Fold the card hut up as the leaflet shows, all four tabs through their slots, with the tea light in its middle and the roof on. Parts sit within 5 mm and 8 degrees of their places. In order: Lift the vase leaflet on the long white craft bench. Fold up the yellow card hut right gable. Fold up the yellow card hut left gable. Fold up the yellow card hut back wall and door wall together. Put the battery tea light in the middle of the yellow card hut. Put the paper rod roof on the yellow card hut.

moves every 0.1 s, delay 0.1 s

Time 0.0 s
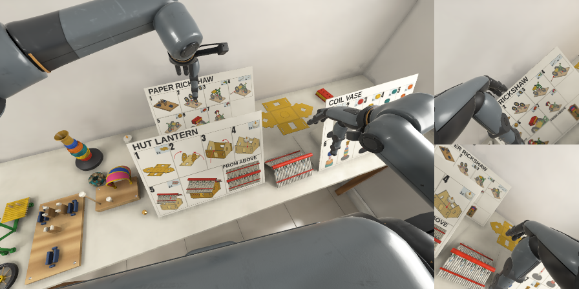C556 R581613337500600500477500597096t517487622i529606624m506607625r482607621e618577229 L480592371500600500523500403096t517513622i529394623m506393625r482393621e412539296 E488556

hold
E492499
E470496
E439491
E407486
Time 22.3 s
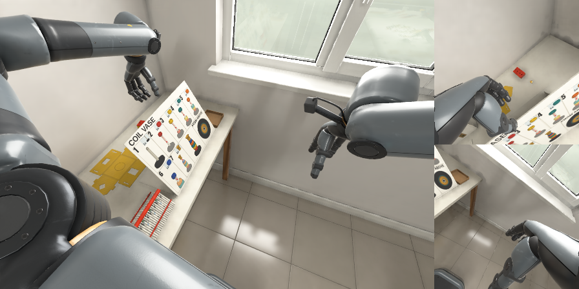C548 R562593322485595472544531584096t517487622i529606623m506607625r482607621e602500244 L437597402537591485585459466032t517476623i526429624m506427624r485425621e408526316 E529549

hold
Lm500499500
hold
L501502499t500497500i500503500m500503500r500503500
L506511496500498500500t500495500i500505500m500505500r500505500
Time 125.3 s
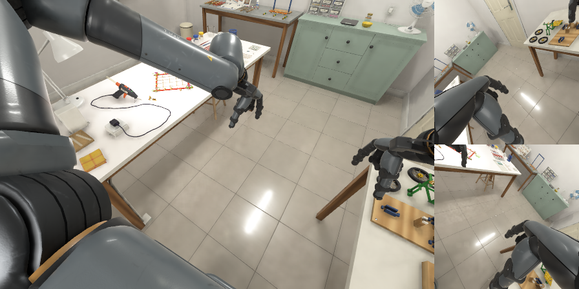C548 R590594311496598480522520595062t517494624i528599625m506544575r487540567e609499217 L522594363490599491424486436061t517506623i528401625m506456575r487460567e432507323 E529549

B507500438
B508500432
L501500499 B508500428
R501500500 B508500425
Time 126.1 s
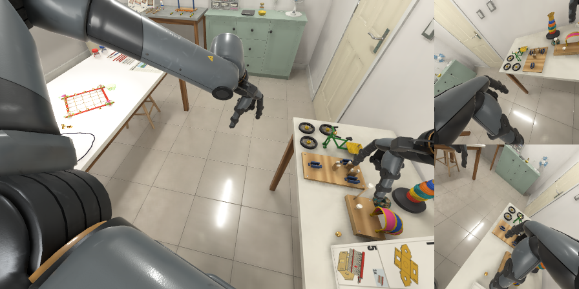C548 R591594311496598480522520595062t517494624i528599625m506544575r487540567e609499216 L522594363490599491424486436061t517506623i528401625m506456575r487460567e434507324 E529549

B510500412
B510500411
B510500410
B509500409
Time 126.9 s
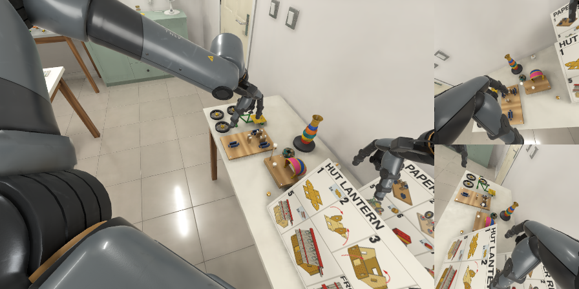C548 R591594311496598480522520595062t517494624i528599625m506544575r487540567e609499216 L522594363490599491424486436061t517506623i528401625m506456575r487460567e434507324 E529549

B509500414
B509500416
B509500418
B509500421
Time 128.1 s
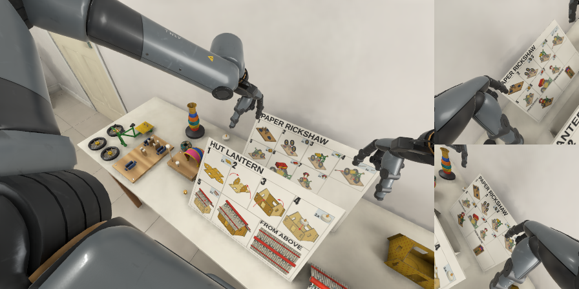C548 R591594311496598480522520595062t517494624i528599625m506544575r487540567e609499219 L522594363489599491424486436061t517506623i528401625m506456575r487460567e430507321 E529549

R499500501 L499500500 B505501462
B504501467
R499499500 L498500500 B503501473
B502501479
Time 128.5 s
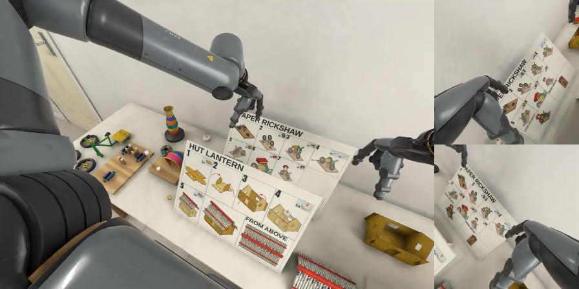C548 R590594311496598480522520595062t517494624i528599625m506544575r487540567e609499218 L522594363490599491424486436061t517506623i528401625m506456575r487460567e431507322 E529549

B502501486
R498500500 L499499500 B502501492
R499500501
hold
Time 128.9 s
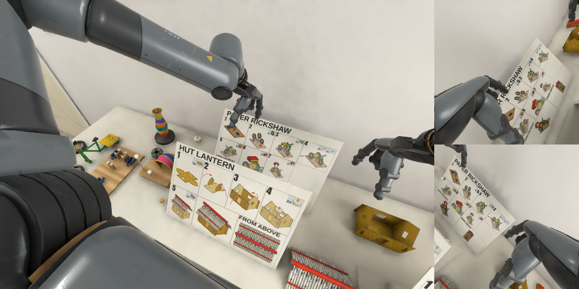C548 R590594311496598480522520595062t517494624i528599625m506544575r487540567e609499220 L521594363489599491424486436061t517506623i528401625m506456575r487460567e430507322 E529549

hold
hold
B500500500
hold
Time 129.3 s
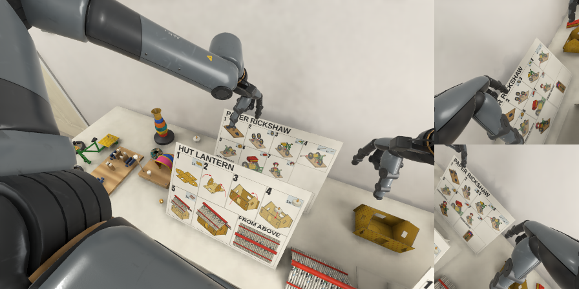C548 R590594311496598480522520595062t517494624i528599625m506544575r487540567e609499220 L521594363490599491424486436061t517506623i528401625m506456575r487460567e430507321 E529549

Lt500502500i500498500
Lt500504499i500496499
Lt500506499i500495499
Li500496499
hold
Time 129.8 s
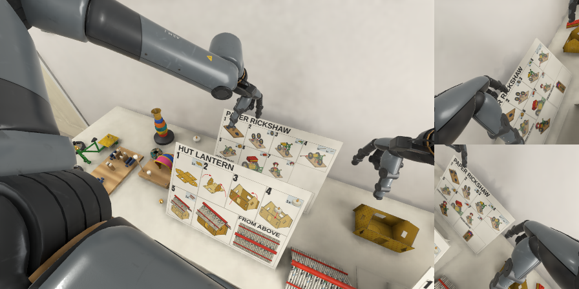C548 R590594311496598480522520595062t517494624i528599625m506544575r487540567e609499220 L521594363490599491424486436070t517512622i529395624m506456575r487460567e430507321 E529549

Li500499500
hold
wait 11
L486502515502499501500t500491502i500503501e487512501
L471505530503497502500t500485501i499509501e476522501
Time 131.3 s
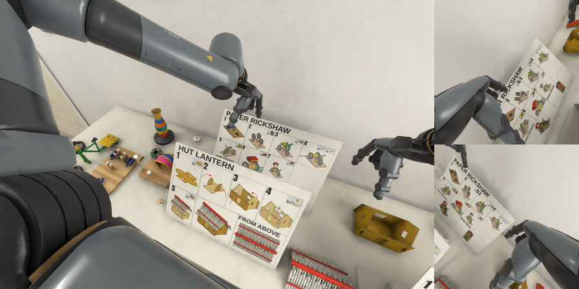C548 R590594311496598480522520595062t517494624i528599625m506544575r487540567e609499220 L521594363489599492424486436070t517512622i529395624m506456575r487460567e428509322 E529549

L464507537504496502500t500484501i499511501e477521499
L464507537504496501500t500488500i499512500e481517498
L466510535504496502500i499511500e486514499
L468516534505496502500t500494500i499511500e492511500
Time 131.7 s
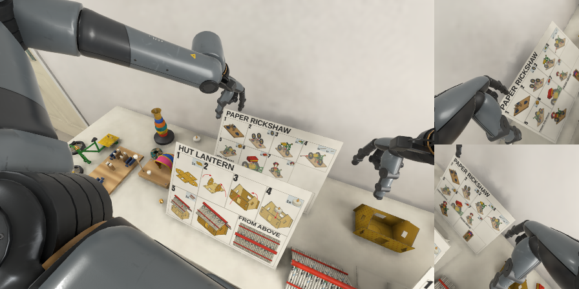C548 R590594311496598480522520595062t517494624i528599625m506544575r487540567e609499220 L504598381487599497429488430045t517494624i528410625m506456575r487460567e420518321 E529549

L471523531505497502500t500493500i500504500e496511502
L473529528505497502500t501481499i499514500m500500498r500500498e497516505
L476535526505496502500t500498500i500502500m500500501r500501500e499518507
L478539523504496502500t500490499i499514498m500500499r500500499
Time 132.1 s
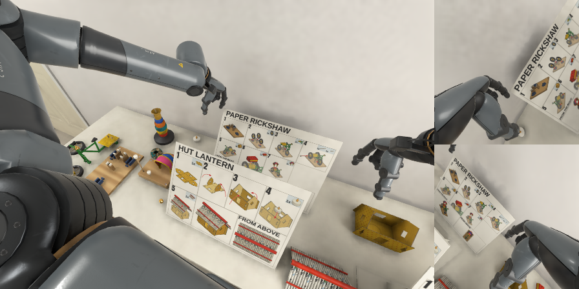C548 R590594311496598480522520595062t517494624i528599625m506544575r487540567e609499220 L493608393484599502433491426028t517483623i527420625m506456574r487460566e418524323 E529549

L480541520504497502500t499508500i500496499m500500501r500500501
L481542519505497501500
L482542519505496501500i501492501
L482541519505496502500
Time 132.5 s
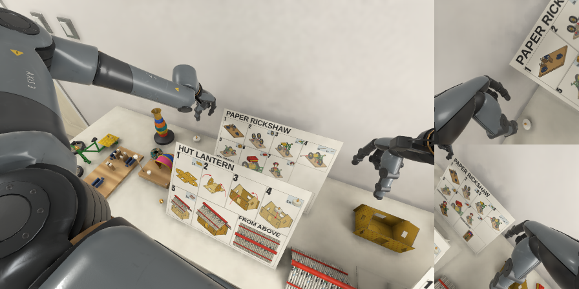C548 R590594311496598480522520595062t517494624i528599625m506544575r487540567e609499220 L484626402481598507437494422033t516487623i527420624m506456575r487460566e421532328 E529549

L481542520505496502500
L482543519505497501500
L484544517505497501500
L487543514505497501500
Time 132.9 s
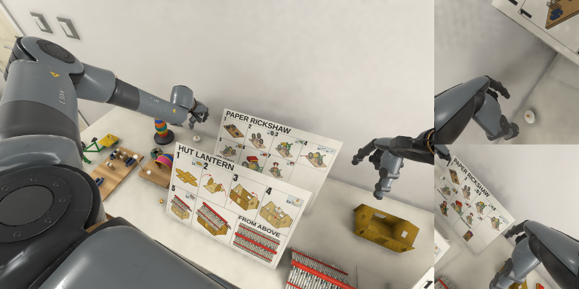C548 R590594311496598480522520595062t517494624i528599625m506544575r487540567e609499219 L475645411477597512442497419036t516489623i527417625m506456575r487460566e424546331 E529549

L493534509504497501500e507531503
L498522503503498500500e505519501
L501510500
L501504499
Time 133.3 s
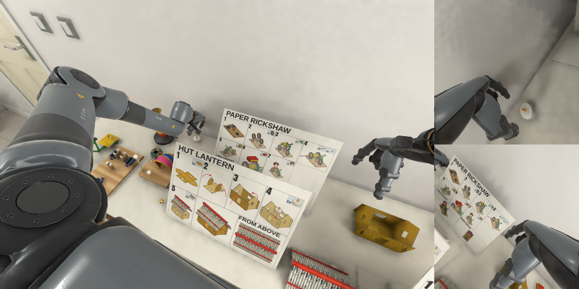C549 R590594311496598480522520595062t517494624i528599625m506544575r487540567e609499220 L472658414475596516445499417036t516489623i527418625m506456575r487460566e426556332 E529549

hold
hold
hold
L503510498
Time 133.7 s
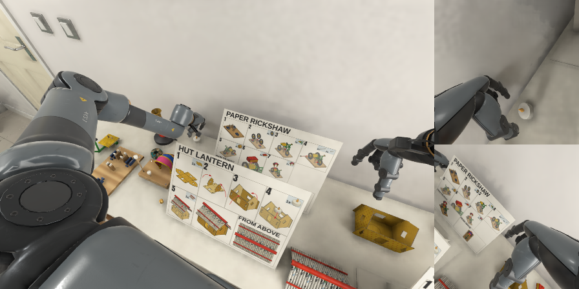C548 R590594311496598480522520595062t517494624i528599625m506544575r487540567e609499220 L472659414476596516445500417036t516489623i527417625m506456575r487460566e426556332 E529549

L504521496
L503526497
L501524499
L501517499
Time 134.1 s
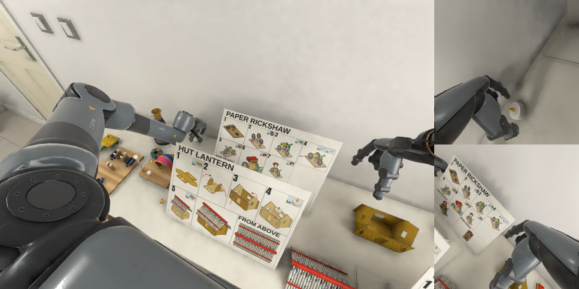C548 R590594311496598480522520595062t517494624i528599625m506544575r487540567e609499220 L473669413476596516445500416036t516489623i527417625m506456575r487460566e429564331 E529549

L501509500
hold
hold
hold
hold
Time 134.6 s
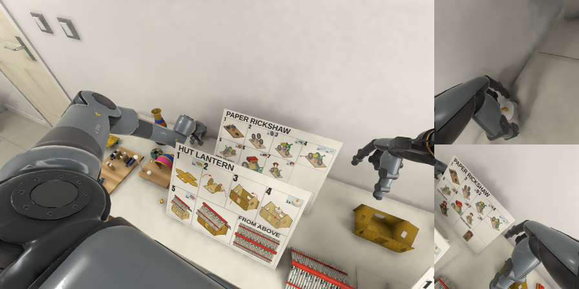C548 R590594311496598480522520595062t517494624i528599625m506544575r487540567e609499220 L474671413476596516445500417036t516489623i527418625m506456575r487460566e430567331 E529549

Lt501494500i500505500
hold
Li499505500
Lt500496500i500505500
Li500505500
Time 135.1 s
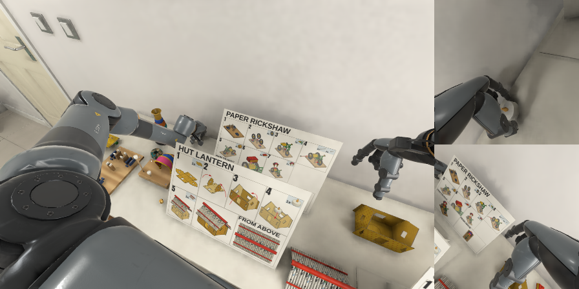C548 R590594311496598480522520595062t517494624i528599625m506544575r487540567e609499220 L474671413476596516445500417027t517483623i526423625m506456575r487460566e430567331 E529549

Lt500497500i500505500
Lt500497500i500505500
Lt500497500i500505500
Lt500496500i500506500
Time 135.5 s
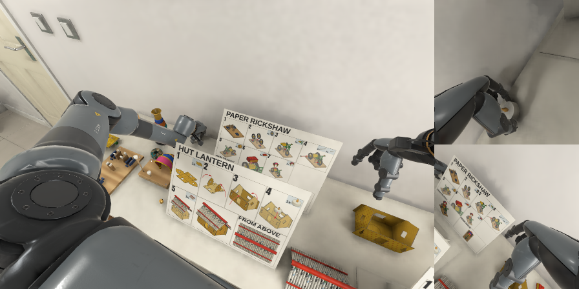C548 R590594311496598480522520595062t517494624i528599625m506544575r487540567e609499220 L474671413476596516445500417021t517480623i526429625m506456575r487460566e430567331 E529549

Li500506500
Lt500499500i500503499
Lt500495499i499506498m500500498r500500499
Lt501490498i499509497m500500497r500500497
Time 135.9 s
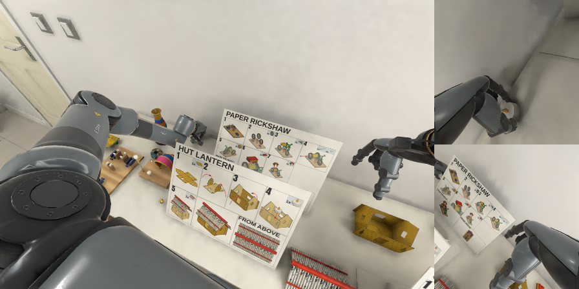C548 R590594311496598480522520595062t517494624i528599625m506544575r487540567e609499220 L474671413476596516445500417019t516480623i525432625m506456574r487460566e430567331 E529549

Lt501489498
Lt501489498i499510498m500500497r500500497
Lm500500497r500500497
Lm500500497
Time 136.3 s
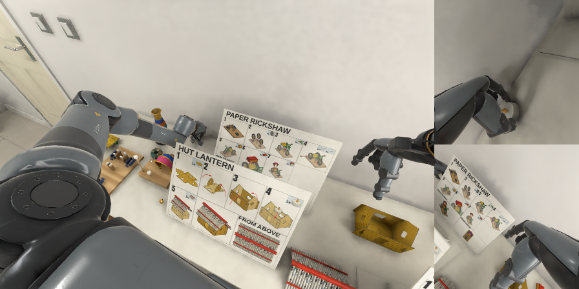C548 R590594311496598480522520595062t517494624i528599625m506544575r487540567e609499220 L474671413476596516445500417018t516479623i525432625m506456571r487460563e430567331 E529549

Lt502490498m500500497r500500497
hold
L500489499t503490498i499510497m500500497r500500497
L501469498
L503455496t503490499m500500497r500499498
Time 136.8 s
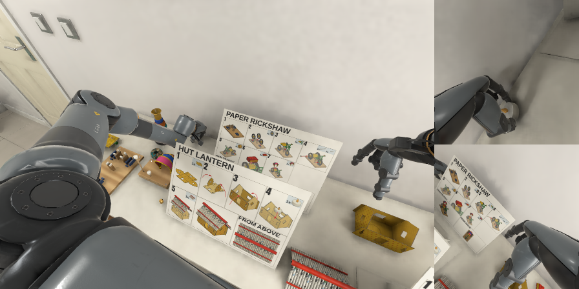C549 R590594311496598480522520595062t517494624i528599625m506544575r487540567e609499220 L474667413476596516445500417018t516479623i525432625m506456567r487460559e427562331 E529549

L507452492500501500500e489460500
L510453489
L512454488499502500500m500499498r500499499
L513455487499503501500
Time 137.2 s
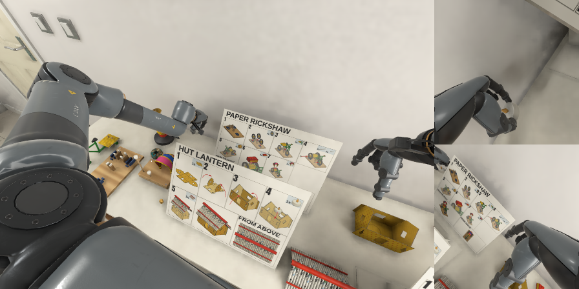C548 R590594311496598480522520595062t517494624i528599625m506544575r487540567e609499220 L477647410476596517444501417018t517479624i525432625m506456565r487459558e422546330 E529549

L514455486500503501500
L513455486499503500500
L513454486499503500500e492474490
L514455486e493477490
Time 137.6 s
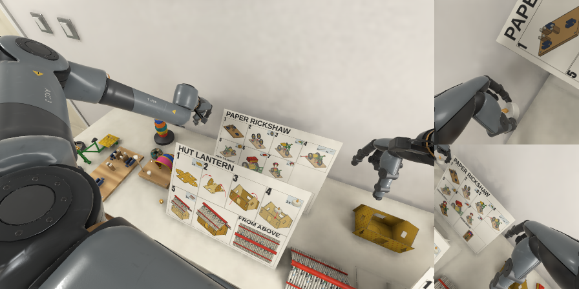C548 R590594311496598480522520595062t517494624i528599625m506544575r487540567e609499220 L483627404477596518440501420019t517479624i525432625m506455563r487458557e417535326 E529549

L515455486500502500500e494479490
L516457484499503500500e493483490
L518459481499503500500e494486491
L522465477499503501500
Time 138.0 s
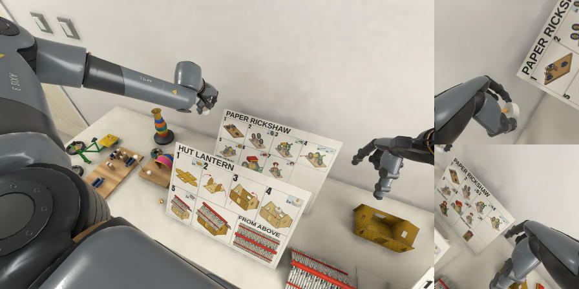C548 R590594311496598480522520595062t517494624i528599625m506544575r487540567e609499220 L491605396478596519436501423019t517479624i525432625m506455563r487458557e414527321 E529549

L527472473500503501500
L532480470500503500500
L534489467500502500500
L529495471500502500500
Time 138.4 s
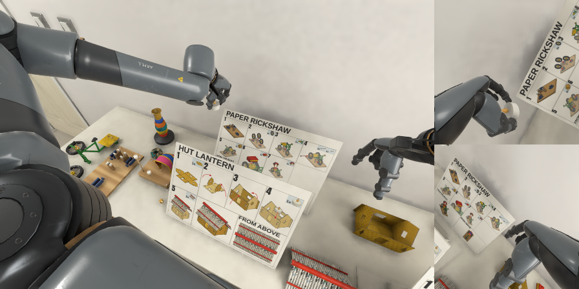C548 R590594311496598480522520595062t517494624i528599625m506544575r487540567e609499220 L504596383478596520433500426019t517479624i525432625m506455563r487458557e417524322 E529549

L521497479e510495505
L512498488499501500500
L505499495
hold
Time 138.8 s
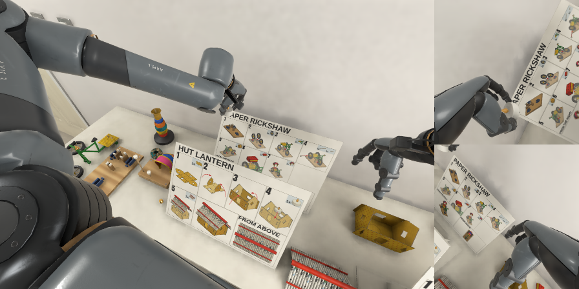C548 R590594311496598480522520595062t517494624i528599625m506544575r487540567e609499220 L510595377479596520432500427019t517479624i525432625m506455563r487458557e420523324 E529549

hold
B500500498
B500500490
B500500479
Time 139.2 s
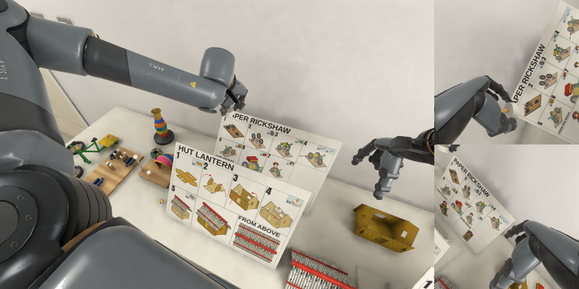C548 R590594311496598480522520595062t517494624i528599625m506544575r487540567e609499220 L510595377479596520432500427019t517479624i525432625m506455563r487458557e420523323 E529549

R501500499 B500500467
L502499499 B500500457
B500500449
R501500499 B500500442
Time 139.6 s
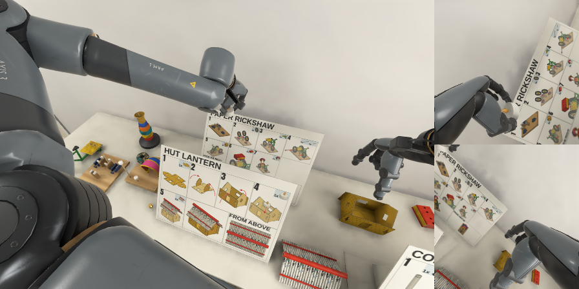C548 R590594311496598480522520595062t517494624i528599625m506544575r487540567e609499219 L510595377479596520432500427019t517479624i525432625m506455563r487458557e420523324 E529549

L501500499 B500500435
R500499499 B500500429
B500500425
R501500499 B500500421
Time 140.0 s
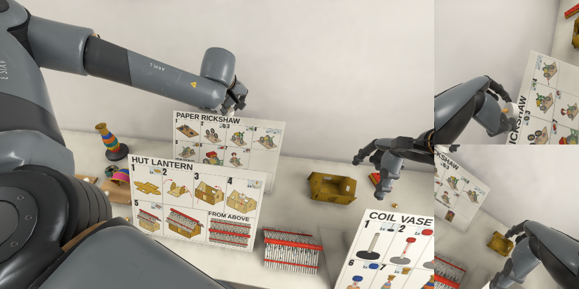C548 R591594311496598480522520595062t517494624i528599625m506544575r487540567e609499223 L510595377479596520432500427019t517479624i525432625m506455563r487458557e417523321 E529549

B500500420
B500500420
B500500422
B500500425
